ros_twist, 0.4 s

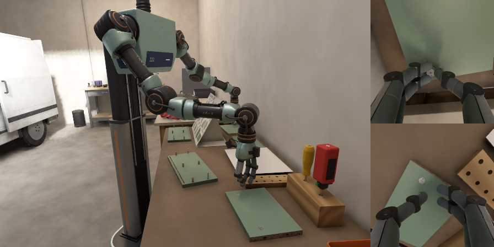R 568 -202 67, -1 0 -100, 33 94 0, 14, tips 0 -16 145, 12 15 147, -12 15 147. L 312 679 38, 0 0 -100, -94 -33 0, 3, tips 0 12 146, 12 -8 147, -12 -9 147. Base. Camera 694 -893 458, -44 86 -25, 90 44 -4

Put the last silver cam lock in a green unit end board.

right_twist: {linear: {x: 0.000, y: 0.000, z: 0.000}, angular: {x: 0.00, y: 0.00, z: 0.00}}
right_gripper: {position: 0.014}
right_thumb: {thumb_x: 0.000, thumb_y: 0.000, thumb_z: 0.000}
right_index: {index_x: 0.000, index_y: 0.000, index_z: 0.000}
right_middle: {middle_x: 0.000, middle_y: 0.000, middle_z: 0.000}
left_twist: {linear: {x: 0.000, y: 0.000, z: -0.002}, angular: {x: -0.01, y: 0.00, z: 0.01}}
left_gripper: {position: 0.000}
left_thumb: {thumb_x: 0.000, thumb_y: 0.000, thumb_z: 0.000}
left_index: {index_x: 0.000, index_y: 0.000, index_z: 0.000}
left_middle: {middle_x: 0.000, middle_y: 0.000, middle_z: 0.000}
cmd_vel: {linear: {x: 0.000, y: 0.000}, angular: {z: 0.000}}
